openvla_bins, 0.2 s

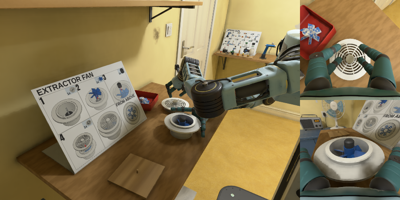R 151 99 872, -81 35 -48, -59 -38 71, 112, tips 18 -95 112, 19 95 113, -19 95 113, -19 -95 113. L 132 -41 1052, -18 50 85, 96 -11 27, 41, tips 19 29 131, 19 -29 131, -19 -29 131, -19 28 131. Base. Camera 520, 2 -89 -45

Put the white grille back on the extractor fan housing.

128 128 128 128 128 128 255 128 128 128 128 128 128 128 128 128 128 128 128 128 128 128 128 128 128 94 128 128 128 128 128 128 128 128 128 128 128 128 128 128 128
